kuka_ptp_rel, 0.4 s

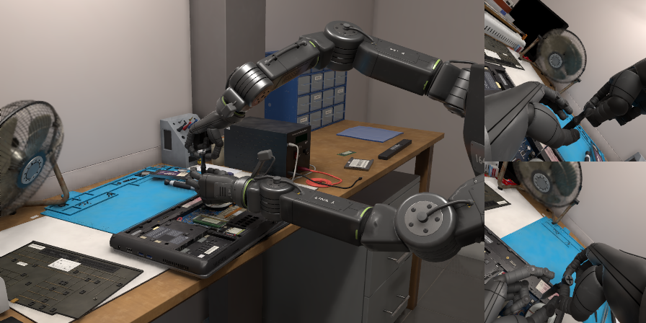R joints 114 33 -123 82 72 -66 90, 663 -244 134, 8 2 -100, 82 -58 5, 2, tips 12 28 89, 15 48 91, 5 38 53, -9 36 47, -18 35 43. L joints 55 -12 -57 48 -45 -9 174, 662 -235 110, 23 -97 0, -97 -23 0, 23, tips 13 -22 105, 20 -57 106, 5 -57 105, -8 -34 55, -18 -33 50. Torso joints 565. Camera 730 846 450, -14 -95 -28, -99 14 0

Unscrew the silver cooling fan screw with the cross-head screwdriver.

R: PTP_REL {A1 1.24, A2 -15.39, A3 -13.43, A4 -16.89, A5 19.97, A6 -9.51, A7 16.00}
R: GRIP(0.0)
L: PTP_REL {A1 0.18, A2 -0.06, A3 -0.22, A4 -0.10, A5 0.23, A6 -0.13, A7 -0.01}
L: GRIP(23.2)
